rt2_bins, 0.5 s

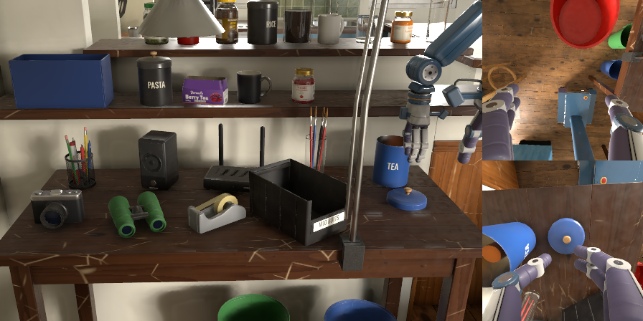R 519 -412 146, 1 0 -100, 0 100 0, 34, tips 0 -26 146, 12 25 147, -12 26 147. L 661 225 360, 0 0 -100, 0 -100 0, 126, tips 0 75 145, 12 -74 147, -12 -74 147. Camera 1039 875 642, -3 -93 -37, -100 3 0

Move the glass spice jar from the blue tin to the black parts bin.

0 128 122 146 128 128 128 185 128 128 128 128 128 128 128 128 128 128 128 128 128 128 128 0 128 128 128 128 128 128 128 128 128
